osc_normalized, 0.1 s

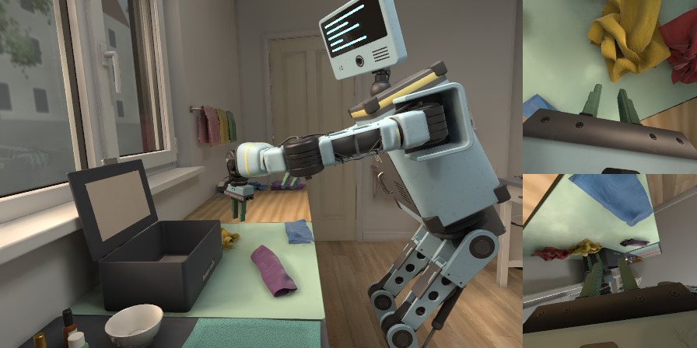R 446 -93 167, 35 74 -57, -91 42 1, 30. L 622 74 88, 8 -7 -99, 76 -65 11, 30. Base. Camera 396 1146 389, 12 -98 -14, -99 -12 -5

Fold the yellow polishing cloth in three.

[0.000, 0.000, 0.000, 0.000, 0.000, 0.000, 0.46, 0.013, 0.000, -0.026, 0.000, 0.000, 0.000, 0.41, 0.000, 0.000, 0.000]
